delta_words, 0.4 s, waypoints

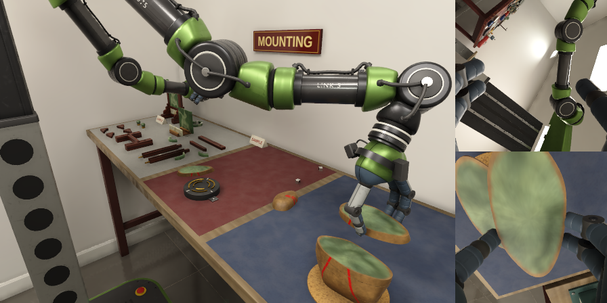R 260 331 456, 10 99 0, 92 -9 38, 58, tips 0 -38 145, 12 38 147, -12 36 146. L -96 196 1104, -7 0 -100, 65 -76 -5, 91, tips 0 55 145, 12 -54 146, -12 -54 146. Base. Camera 480, -1 38 93, 100 4 0

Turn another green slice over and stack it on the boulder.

R left 30 down 19 near 22 tipaway 1 ccw 7 tipleft 6 close 15t500524495i500480496m500482496 L right 0 open 1t500500500i500500500m500500500 B500500500
